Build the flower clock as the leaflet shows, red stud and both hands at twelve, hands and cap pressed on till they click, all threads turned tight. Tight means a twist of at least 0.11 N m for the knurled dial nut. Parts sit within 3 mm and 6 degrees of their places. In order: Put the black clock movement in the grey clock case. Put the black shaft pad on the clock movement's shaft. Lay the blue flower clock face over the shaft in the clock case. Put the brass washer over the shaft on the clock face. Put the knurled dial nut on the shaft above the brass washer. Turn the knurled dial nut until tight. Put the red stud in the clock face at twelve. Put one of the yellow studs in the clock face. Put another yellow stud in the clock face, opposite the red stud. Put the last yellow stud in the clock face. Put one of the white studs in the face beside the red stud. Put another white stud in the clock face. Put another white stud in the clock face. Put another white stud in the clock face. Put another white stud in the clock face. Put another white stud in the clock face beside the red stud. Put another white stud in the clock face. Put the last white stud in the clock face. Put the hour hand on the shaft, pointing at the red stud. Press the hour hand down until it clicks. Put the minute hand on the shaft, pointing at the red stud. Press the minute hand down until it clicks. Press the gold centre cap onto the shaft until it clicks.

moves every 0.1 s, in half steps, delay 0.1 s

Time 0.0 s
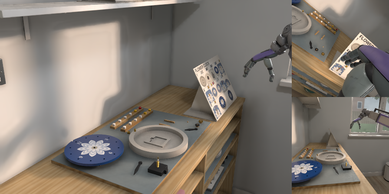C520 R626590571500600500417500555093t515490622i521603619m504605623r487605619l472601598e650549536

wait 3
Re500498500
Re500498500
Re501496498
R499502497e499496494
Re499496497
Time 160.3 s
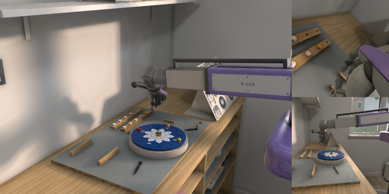C520 R512637590501600499528501596004t517531604i518564604m507536587r491531578l482532570e527583544

R458530611502462504500
R464538594502468504500
R477544564503478502500
R487548534502486501500
R497540512
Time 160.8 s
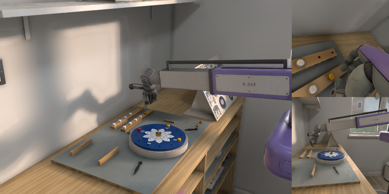C520 R503646614501600500500500600004t517531604i518564604m507536587r491531578l482532570e524590568

R501534503
R503526499
R501520498
R501514498
R501510498
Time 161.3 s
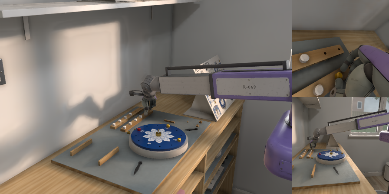C520 R502654615500600500499500600004t517531604i518564604m507536587r491531578l482532570e524598570

R503506499
Ri499500501
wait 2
Rt500503500i500498501
Rt500505500i500496500
hold
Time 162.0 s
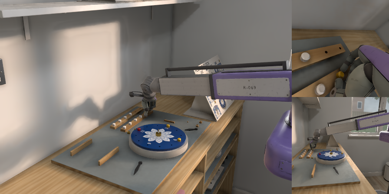C520 R503655615500600500499500600003t518532604i518563604m507536587r491531578l482532570e524599570

Ri500498500
Rt500500499i500499500m500500499r500500498l501500499
Rt500499499m500499497r500499497l501500498
Rm500499496r500499496l501500497
Rt500501499
Rm500499497r500500497
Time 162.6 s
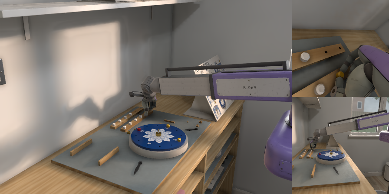C520 R503655615500600500499500600000t517533604i519561604m507536584r491530576l482532568e524599570

Rr500500497l501500499
Ri500498500
R500498500
R500496500
R501492498
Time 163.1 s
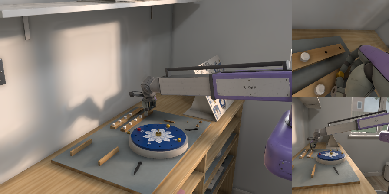C520 R503655615500600500499500600000t517534603i519561604m507535581r492530574l483532566e524599570

R503486499
R503480499
R503478499
R502470494
R501458488
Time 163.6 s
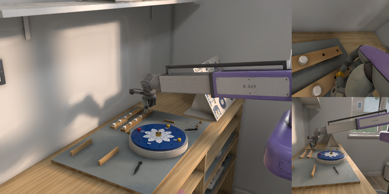C520 R503651615500600500499500600000t517534603i518561605m507535581r492530574l483532566e524596570

R502450465
R504452433
R505458405
R504468392
R504478385
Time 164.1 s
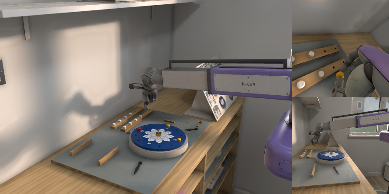C520 R503640600500600500499500600000t517534603i518561605m507535581r492530574l483532566e525587558

R504484385
R503488382
R503490382
R505494383
R505496383
